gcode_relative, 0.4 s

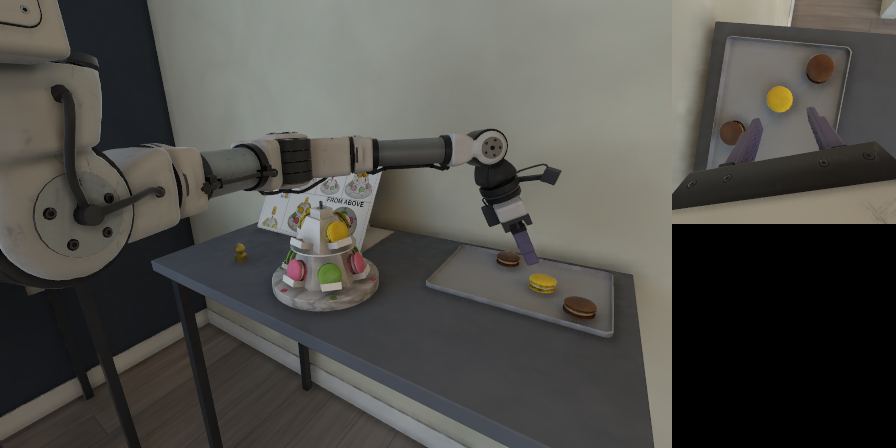R 812 -407 942, 9 -43 -90, -99 -13 -4, 62. Base. Camera 104 -311 1225, 87 38 -32, 39 -92 -5

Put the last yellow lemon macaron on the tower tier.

G91 G1 X9.8 Y-24.2 Z-26.7 A-1.7 B1.1 C0.8 S61.7
